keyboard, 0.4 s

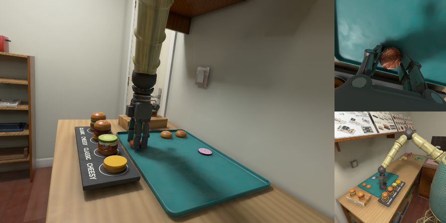R -76 254 625, 0 100 0, 48 0 -88, 52. Base. Camera 285, 3 21 98, 99 -14 0

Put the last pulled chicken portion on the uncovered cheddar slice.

> a4 r61 s27 x3
